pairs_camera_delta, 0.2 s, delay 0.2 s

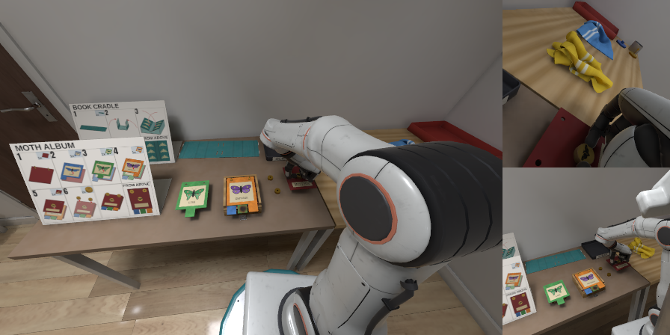R 216 47 746, 2 71 71, 99 -9 5, 12, tips 24 42 154, 25 86 156, 9 64 89, -14 60 80, -31 59 72. Base. Camera 594, 0 -71 -70

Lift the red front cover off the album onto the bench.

position x=+0 y=+23 z=+23 rotation rx=+0.6 ry=+0.4 rz=-0.4 grip=-12 thumb thumb_x=+0 thumb_y=+5 thumb_z=-1 index index_x=+0 index_y=-6 index_z=-2 middle middle_x=+0 middle_y=+0 middle_z=+0 ring ring_x=+0 ring_y=+0 ring_z=+0 little little_x=+1 little_y=+0 little_z=+0 | base forward=+0 left=+0 turn_left=+0.0
